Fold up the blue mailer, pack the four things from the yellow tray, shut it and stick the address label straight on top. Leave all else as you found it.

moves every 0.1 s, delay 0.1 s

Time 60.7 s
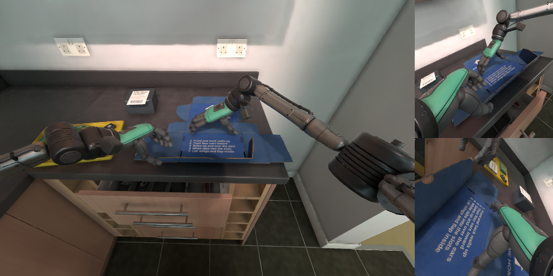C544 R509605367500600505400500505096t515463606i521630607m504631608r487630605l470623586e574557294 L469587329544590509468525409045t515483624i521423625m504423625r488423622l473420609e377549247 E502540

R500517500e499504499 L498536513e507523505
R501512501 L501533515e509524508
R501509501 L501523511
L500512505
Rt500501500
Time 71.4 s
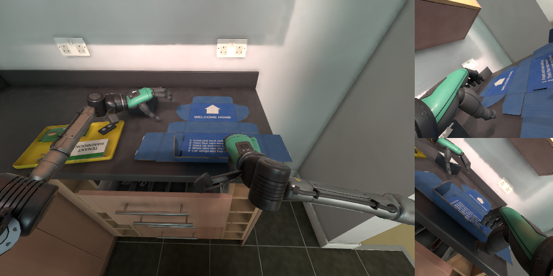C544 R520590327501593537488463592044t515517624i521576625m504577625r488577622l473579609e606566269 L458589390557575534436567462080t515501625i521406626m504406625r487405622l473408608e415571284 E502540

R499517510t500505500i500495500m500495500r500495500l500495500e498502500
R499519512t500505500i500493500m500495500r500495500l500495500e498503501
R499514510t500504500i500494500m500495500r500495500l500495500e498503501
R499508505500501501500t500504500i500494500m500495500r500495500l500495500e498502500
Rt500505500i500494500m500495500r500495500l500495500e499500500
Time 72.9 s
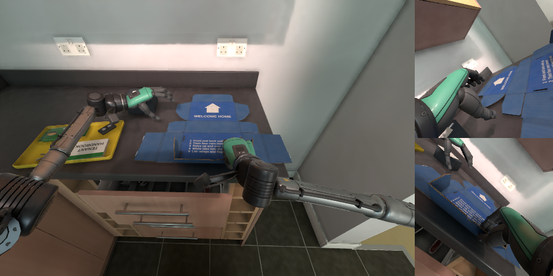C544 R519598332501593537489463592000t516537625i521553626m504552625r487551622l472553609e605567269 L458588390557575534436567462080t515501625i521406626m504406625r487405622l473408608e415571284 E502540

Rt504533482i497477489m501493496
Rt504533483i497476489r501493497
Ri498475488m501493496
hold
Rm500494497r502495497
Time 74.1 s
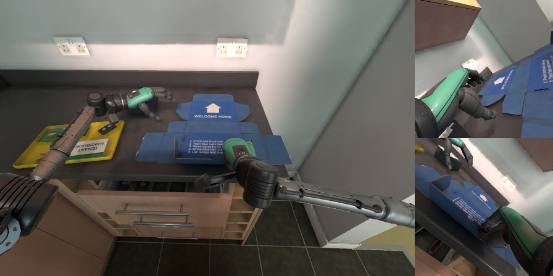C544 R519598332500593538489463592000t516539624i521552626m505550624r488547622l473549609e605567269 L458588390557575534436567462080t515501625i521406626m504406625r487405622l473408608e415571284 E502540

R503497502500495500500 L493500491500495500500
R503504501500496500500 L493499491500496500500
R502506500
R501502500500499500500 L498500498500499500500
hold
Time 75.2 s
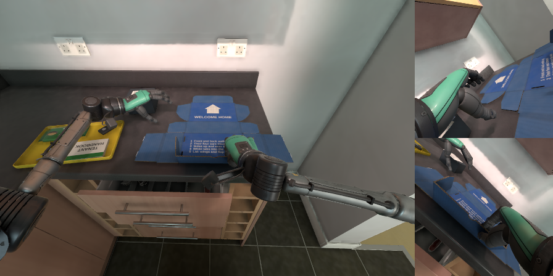C544 R520595333498593536483465592000t516539624i521552626m505550624r488546621l473549609e608564268 L457590387556575537438567459080t515501625i521406626m504406625r487405622l473408608e412574280 E502540

R500455511489500500500e493477522 L507511505500505500500
R500456512489500499500 L506511505500505500500
R500465510491500499500 L506511504500505500500
R500476507494500500500 L507509504500504500500
R500488503497500500500 L511506502
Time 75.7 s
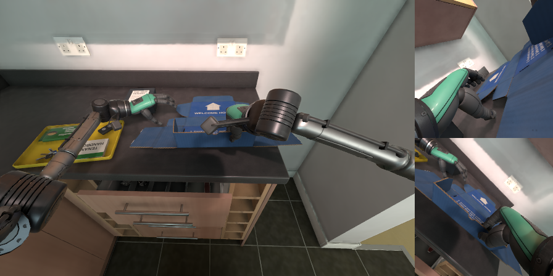C544 R521576337498598519483481597000t516539624i521552626m505550624r487547621l473549609e605555278 L460595389559574531435567465080t515501625i521406626m504406625r487405622l473408608e419571286 E502540

L514502500
L519500498
L522499498
L522500499e503502499
R500501500 L518500499e502502500
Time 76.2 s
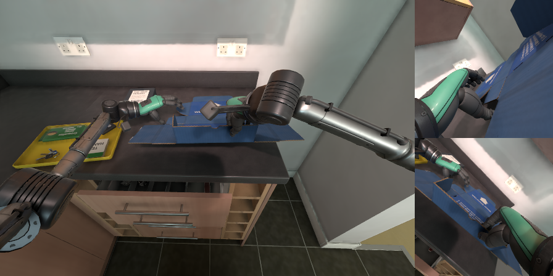C544 R520573338498599516483484597000t516539624i521552626m505550624r487547621l473549609e604554279 L468597390559574530434567466080t515501625i521406626m504406625r487405622l473408608e422572287 E502540

R500506498502500500500 L510499499
R500515494504500500500
R500527491507500501500
R499538488509500501500t502532483 Lt500500499
R499544487511500500500
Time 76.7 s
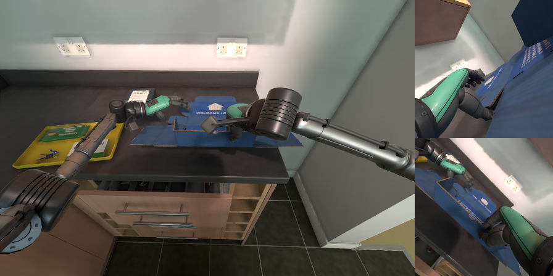C544 R521579336498598521483479596000t516540624i521552626m505550624r487546621l473549609e605557276 L472597390559574530434567466080t515501625i521406626m504406625r487405622l473408608e423573287 E502540

R499543489511499500500e507518481 L502498500
R500535492509499500500e505513485 L509490498t500499500
R500524495506499500500e503509489 L517481497
R500514498503500500500e500506494 L523477497
R500508501i498474487r501499500 L524480498t501498501
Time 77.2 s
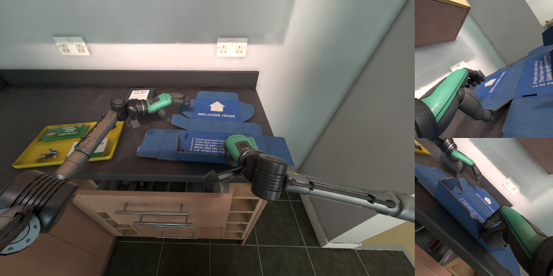C544 R520597332498593537482463591000t516540624i521552626m505550624r488545620l473549609e608565267 L476594389559574530434567466081t514501624i521406626m504406625r487405622l473408608e422573286 E502540

L517488499
L507496501t502498501
hold
R501506502
Lt501498500
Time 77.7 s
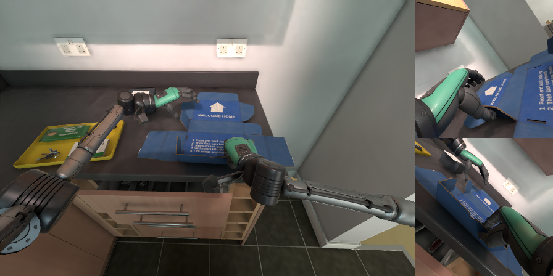C544 R520598333498592538483462591000t516540624i521552626m505550623r488546621l473549609e608566268 L482588389559575530434567466081t515501625i521406626m504406625r487405622l473408608e423573287 E502540

Lt501498500
hold
L500501503
hold
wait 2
R501508503 L508500504500503500500
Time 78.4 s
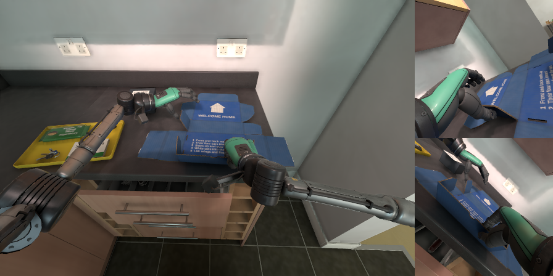C544 R520598333498592538483462591000t516540624i521552626m505550623r488546621l473549609e608566267 L482588389559574530434567466080t516501624i521406626m504406625r487405622l473408608e423573288 E502540

R501509503 L516501506500505500500
R501509503 L526503506500505500500
L531507503499503500500
R501508503i497473486m499496498r499500500 L533512500t500499500
L530517500500501500500
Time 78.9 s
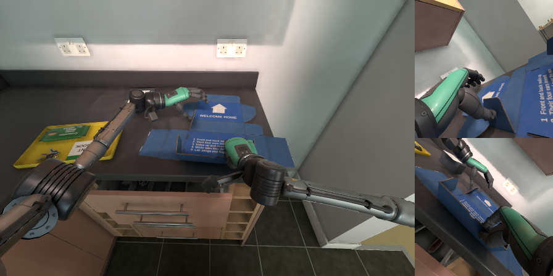C544 R520598333498592539483461591000t516540624i521553626m505549623r488545621l473549609e608566268 L493590390561574526432567470080t515500624i521406626m504406625r487405622l473408608e430570292 E502540

L524518500
Rt500531484m501497499r501499500 L517516500
L508510501
L501504501
L495498502t501501500
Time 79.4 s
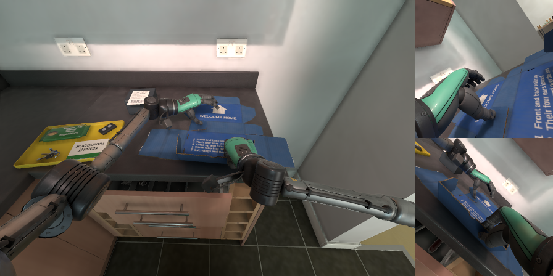C544 R520598333498592539483461591000t517540624i522553626m505550624r488546621l473549609e608566268 L502596390561574526432567471078t515499624i521406626m504406625r487405622l473408608e437572293 E502540

L489490503
L475479505t501502500
L463474504t500502500e475491499
R501505501 L455475501t500502500
R501502500 L453479496499500501500t500501500
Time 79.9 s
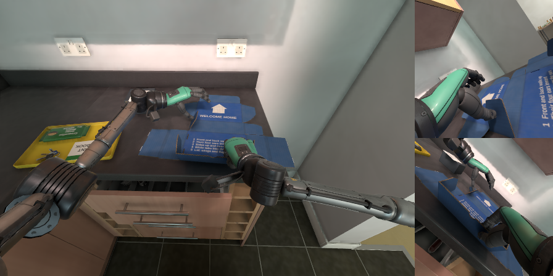C544 R520598333498592539483461591000t517540624i522553626m505550624r488546621l473549609e608566268 L491587390561574526432567471080t515500624i521406626m504406625r487405622l473408608e431570292 E502540

R501501500 L453491487498500503500
L455500478498500504500
L455506473497500505500
L455507471497500505500
L456510472498500504500e466501473
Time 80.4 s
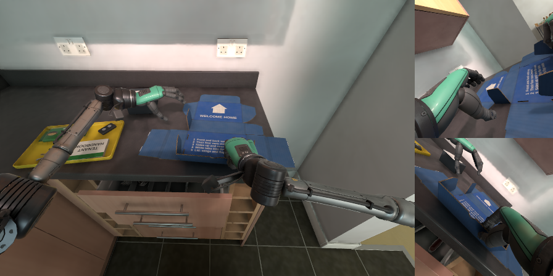C544 R520598332498592538483462591000t517540624i522553626m505550624r488546621l473549609e608566267 L467585381556579524428561468081t515501624i521406626m504406625r487405622l473408608e414571284 E502540

L457514472498501503500
L459518472498501502500
L462521474499500501500
L471520479
L481514486
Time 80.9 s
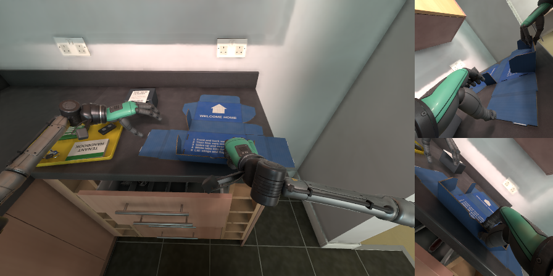C544 R520598332498592538483462591000t517540624i522553626m505550624r488546621l473549609e608566267 L447593367553582523425558467081t515501624i521406626m504406625r487405622l473408608e400573269 E502540

L491507493
hold
hold
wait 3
Rt499530485i496472486m500496498 L500500499
hold
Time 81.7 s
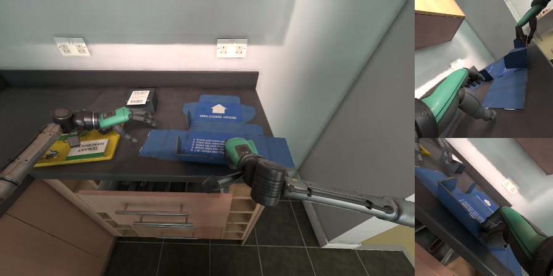C544 R520598332498592538483462591000t517540624i522553626m505550624r488546621l473549609e608566267 L443596364553582523425557467081t515501624i521406626m504406625r487405622l473408608e397573266 E502540

hold
hold
hold
R501494502497500499500 L502501501
R501485504495500500500 L503503503500501500500
R501472507493499500500 L503504504
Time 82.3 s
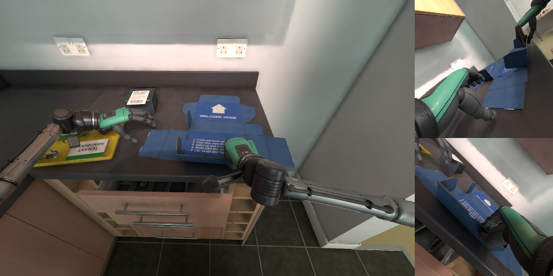C544 R520598332498593537483463592000t517539624i522552626m505550624r488546621l473549609e608565267 L443596364553582523425557467081t515501624i521406626m504406625r487405622l473408608e397574265 E502540

R501466507492499500500 L502503504500501500500
R500467506492500500500 L503503503500501500500
R500475505494500501500e497487512 L504503502500501500500
R500486503e499491507 L509502501
R501495501499500500500 L516501499
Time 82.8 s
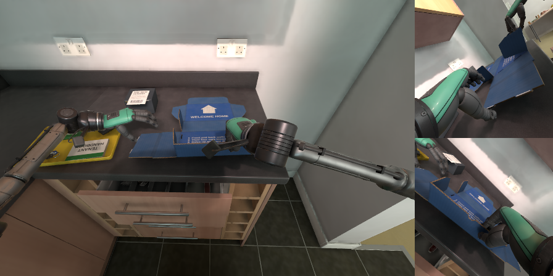C544 R520584335497597525483475595000t516539624i522551626m504550624r488548622l473549609e607559273 L445598365553582522424557469081t515501624i521406626m504406625r487405622l473408608e400574268 E502540

L520500498
R500501499t500531484i496474487r500496498 L520500497t500499500
R499507498502500500500 L515499498
R499516496504500500500 L509499499
R499527494507499500500 L507499499
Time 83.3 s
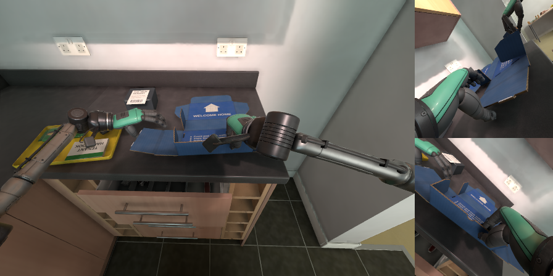C544 R521583335497597525483475595000t515538624i522551626m504550624r487547622l473549609e607558273 L453598365553582521424557469082t514502624i521406626m504406625r487405622l473408608e401576268 E502540

R498534492509499500500 L507498499500500500500t502497501
R498531492508499500500 L510490498e497495501
R498524494506500500500 L513479499t502497501
R499516499 L520465498
R499511501 L526456498
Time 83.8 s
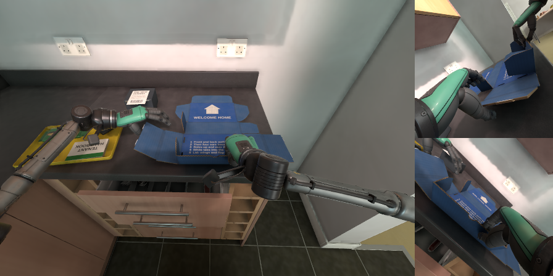C544 R521597333498593537483464592000t515538624i522551626m504550624r487546622l473549609e608565267 L457594364553582521424557469080t515501625i521406626m504406625r487405622l473408608e400575268 E502540

R500508502 L534454497
L540460498
L548470497t500499500
L551478497e510496516
L544487497
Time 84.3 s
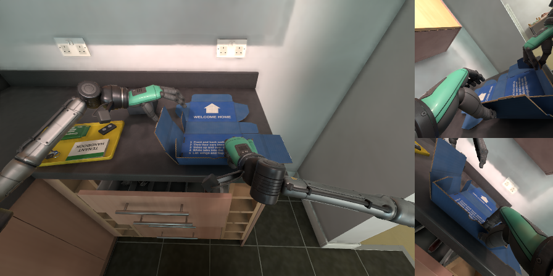C544 R520598333498592538483462591000t515538624i522551626m504549624r487546622l473549609e608566268 L475574363553582521424557469080t515501625i521406626m504406625r487405622l473408608e401571274 E502540

L531493498t501499500
L511496500
L494494502
L481485501t501498500
L478476499
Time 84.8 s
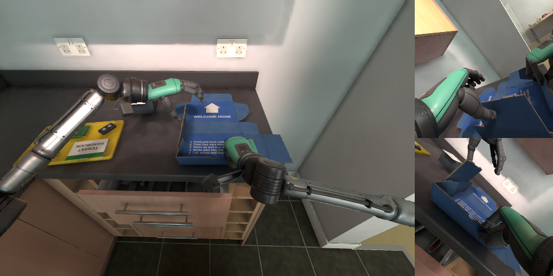C544 R520598333498592538483462591000t515538624i522551626m505549624r487546621l473549609e608566268 L487569361553582521424557469080t515501624i521405626m504406625r487405622l473408608e404570277 E502540

R500505501 L484475497
R500503500 L493482497
R500502500 L499490499
Lt500501500
hold
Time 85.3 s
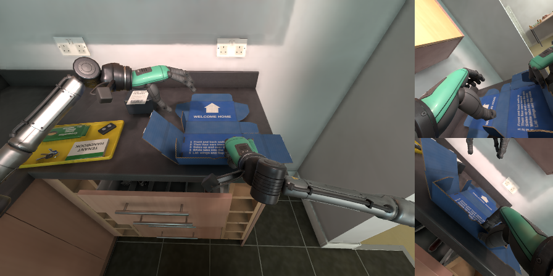C544 R520598332498593538483463591000t515538624i522551626m504549624r487546622l473549609e608566267 L481560360553582521424557469079t516499624i521405626m504406625r487405622l473408608e400566276 E502540

hold
R500501500t500517493i498487494m500499499r501499499 Lt500494500i500505500m500506500r500505500l499507501
R500500500t500499500i500501500m500499500r500499500 Lt500488500i500510500m500511500r500511500l499512501
Rm500501500r500501500l500501500 Lt499488500i500511500m500512500r500512500l500511500
Rt500498500i500501500m500501500r500502500l500502500 L500501499t499489500i500511500m500512500r500512500
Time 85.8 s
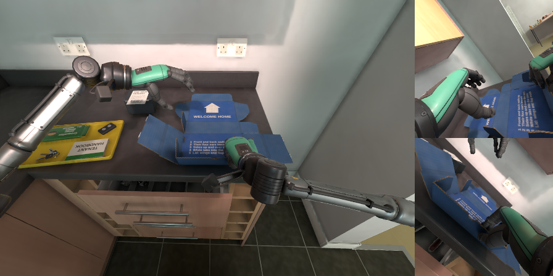C544 R520597332498593537483463591000t516537624i521553626m504550624r487547622l473549609e608566267 L481559360553582521424557469064t515492624i521413626m504414625r488413622l473418610e400566276 E502540

Rt500499500i500501500m500503500r500503500l500503500 L501502497500498501500t500497500i500505500m500505500r500505500
R500498500t500498500i500502500m500503500r500503500l500504500 L503503494499494501500t500497500i500505500m500504500r500504500
R500489500497500499500t499492500i500514501m500509501r500511500l500511500e499492507 L505505489498490502500t500497500i500504500m500502500r500502500
R500477500493500498500t499488500i500515500m500514501r500515500l499518500 L507508485498486503500t500496500
R506465501489500498500t500485500i499516499m500514501r500518500l500519500 L508509482498484503500t501485498i500508499m500505499
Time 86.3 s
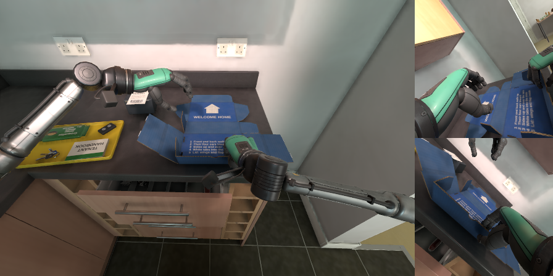C544 R520595332499594535483466592014t515531624i522561627m504557624r487555622l473558609e608565268 L482561357549584525426555460046t515484624i521423626m504423625r488422622l473421609e398566274 E502540

R515461503487499499500t500484500i500515499m500515501r500517500l500515501 L509510481497484503500t500499500i500500499m500501500
R531467510490496501500t500483500i500517499m500517500r500517500l500517500 L510510481497484503500i500498500m500499500
R544479518495494502500t500482500i500517499m500518500r500520500l500520498 L510510482497484503500e495498494
R547489526499490504500t500484500i500515500m500519500r500517500l500517497 L511510482497484504500
R541493531500486505500t500492500r500513500l500510497 L510509482497483504500
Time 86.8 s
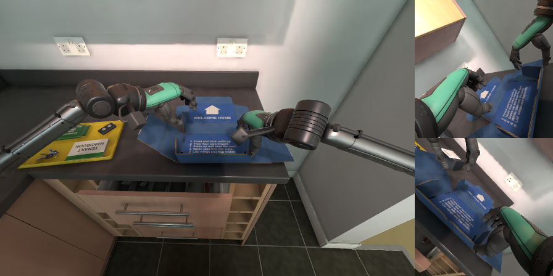C544 R534580337497598520477480595067t515504625i521588625m504585625r487585622l472590609e615554266 L486567348536587533438549438043t515482624i521424625m504424625r488423622l473421609e392563267 E502540

R531496533501483505500 L509509483497483503500
R523498534502482505500 L508510484498483503500
R518501533502481505500 L509510484498483503500
R518501530502482504500 L509510483497483504500
R516500524502485504500 L510510483497483504500
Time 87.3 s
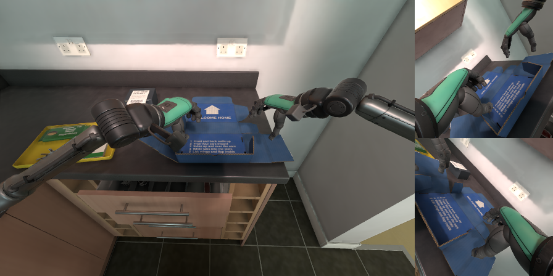C544 R547579353483597518451475583080t515499625i521594626m504594625r487595622l473593608e622548259 L491572339521590537457543420044t515482624i521424625m504424625r488423622l473421609e397570268 E502540

R512500516502489503500 L510510484497483504500
R506500508501494502500 L509511484497484504500
L508513484497485504500
L507519486498487503500
L506523488498489502500
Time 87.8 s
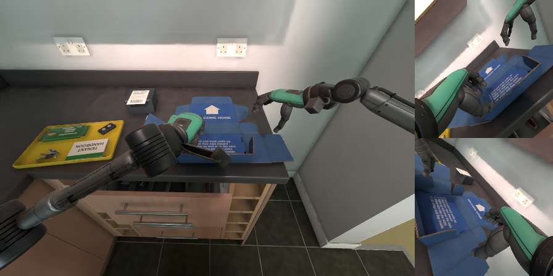C544 R551579359477596517441472576080t515499625i521594626m504594625r487595622l473593608e620549261 L494579331505593536479536409044t515482624i521424625m504424625r488423622l473421609e410579273 E502540

L504524493499493502500
L502521497e500503495
L500513499e496500496
L499504500
hold
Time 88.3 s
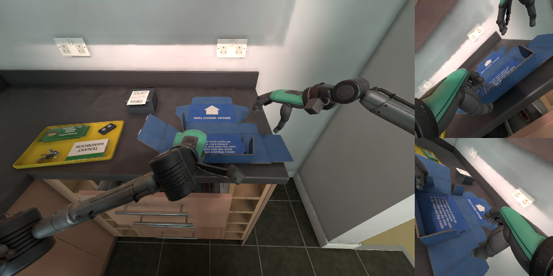C544 R551579359477596518441472576080t515499625i521594626m504594625r487595622l473593608e620549261 L495588329500593536486535407044t515482624i521424625m504424625r488423622l473421609e414583272 E502540

L500500500
hold
L500504502499500500500t500495500i500505500m500505500r500505500l500506500
L500512507497500500500
L500519511496500500500t500495500i500505500m500505500r500505500l500505500
L500521512495500500500t500496500i500505500m500505500r500505500l500505500
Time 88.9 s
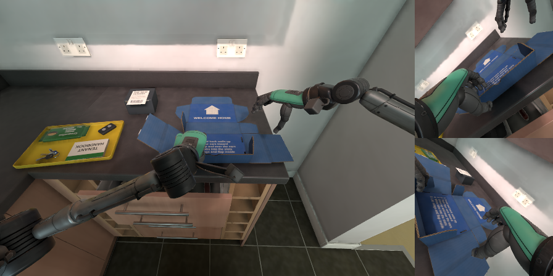C544 R551579359477596517441472576080t515499625i521594626m504594625r487595622l473593608e620549261 L495592331500594533486533407035t515478624i521428625m504428625r488427622l473426609e414583272 E502540

L499517509496500500500t500496500i500505500m500505500r500505500l500505500
Lt500496500i500505500m500505500r500505500l500505500
Lt500495500i500505500m500505500r500505500l500505500
Lt500495500i500505500m500505500r500505500l500504500
R499501501500498499500 Lt500495500i500505500m500505500r500505500l500505500
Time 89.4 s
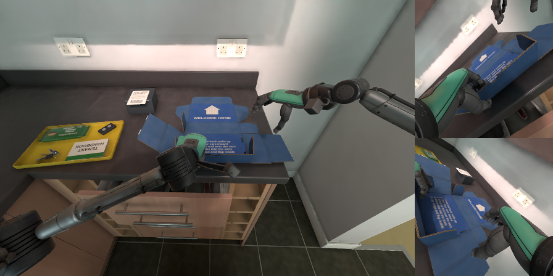C544 R551579359477596517441472576080t515499625i521594626m504594625r487595622l473593608e620549261 L495597333500596529486529405021t515472625i521436625m504436625r488435622l473434609e414584271 E502540

R498505503500494498500 Lt500495500i500505500m500505500r500506500l500504500
R496509506500489496500 Lt500495500i500506500m500505500r500506500l500504500
R494513509499485494500e487504519 Lt500495500i500506500m500505500r500506500l500504500
R493515512500482494500e483505522 Lt500495500i500506500m500505500r500506500l500504500
R495516515502481496500 Lt500495500i500506500m500505500r500506500l500504500
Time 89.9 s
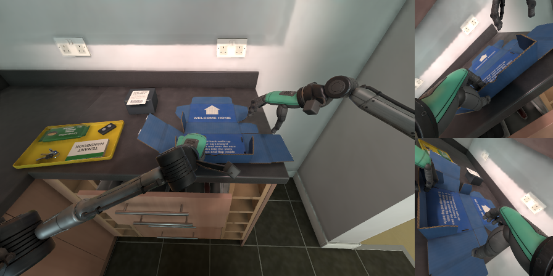C544 R549583361480597513428477565080t515499625i521594626m504594625r487595622l473593608e617551266 L495597333500596529486529405005t515464625i521444626m504444625r488444622l472441609e414584271 E502540

R501513517505485502500 L500497500t500495500m500505500l500505500
R510509520508491510500 L500493500t500492497i500505498m500501499r500505500l500507500
R517504522510496516500 L499490501500502500500t502479491i499512494m500503497
R519502522511499518500 L495491502500505500500t504468483i498518491m501506496
R518502521511500518500 L491496503500507500500t504467482i498520490m501507496r501505497
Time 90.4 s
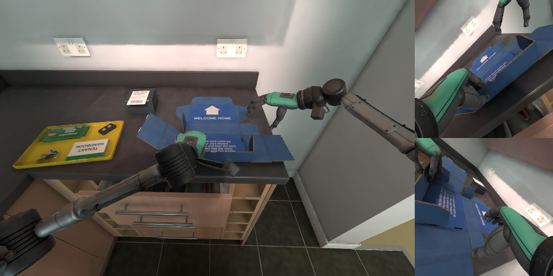C544 R552588371465592520421460547080t515499625i521594626m504594625r487595622l473593608e609557272 L495595334500596529484529405000t516460624i521446626m504448624r487450623l472449609e414584271 E502540

R517502522511500517500 L490502504500508499500i496522489m500508496r501507496l500501500
R515502520510500515500 L492507503500506499500t502468483i495522489
R511501515507500512500 L496510501
R507501509504500507500 L499509500
R503500504502500503500
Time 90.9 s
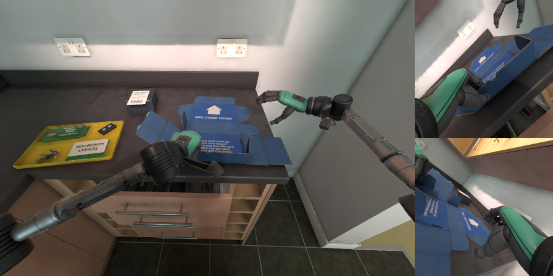C544 R559589381443575533435434538080t515499625i521594626m504594625r487595622l473593608e601565275 L492597335503596529476529407000t516459624i521446626m503448624r487451622l472450609e407581268 E502540

L500502499
hold
R500500499
R500501500 L500499500
R500504501 L500496501498500501500
R498507503500501500500 L500491503496500501500
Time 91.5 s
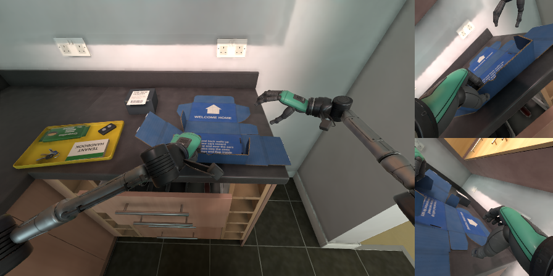C544 R559589381442574534436433537080t515499625i521594626m504594625r487595622l473593608e599566276 L492598335503596529476529407000t516459624i521446626m503449624r487452622l472450609e407581268 E502540

R497509504 L500477506493500501500e507491520
R496511505500502500500 L500463509490500501500e512486529
R497512505 L501455511488500501500t502468483i498523488m501507497r502506497
R497512505500502500500 L501456512489500501500
R497510505 L501465510491500501500
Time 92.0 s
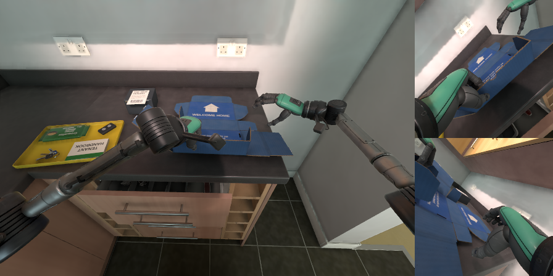C544 R558593383443574535437433539080t515499625i521594626m504594625r487595622l473593608e597567278 L492585337502599516475516404000t516459624i521446626m503449624r487452621l472450609e412576278 E502540

R497509504 L501476507494500501500
R492505503500501500500 L500488503
R486502501 L500495501
R480499500e500502498
R477500500
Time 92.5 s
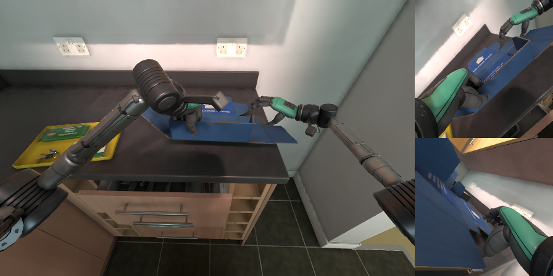C544 R554597385443574536438433540080t515499625i521594626m504594625r487595622l473593608e593568279 L492574340501600507475507403000t516459624i521446626m503449624r487452621l472450609e418571285 E502540

R479500501 Lt501468483i498524488m501506497
R483501500 L500502499
R490499500 L499507497502500500500
L499515495504500499500
L499527491507500499500
